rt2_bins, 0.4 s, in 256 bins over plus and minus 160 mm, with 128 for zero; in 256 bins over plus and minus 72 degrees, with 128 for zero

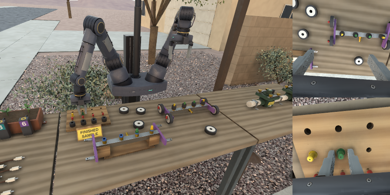R 301 -453 36, 0 0 -100, -1 100 0, 26. L 430 113 408, 0 0 -100, 0 100 0, 110. Base. Camera 1260 -419 641, -82 34 -47, 35 93 6

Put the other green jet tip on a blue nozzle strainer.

0 128 128 128 128 128 128 226 128 128 128 128 128 128 0 128 128 128
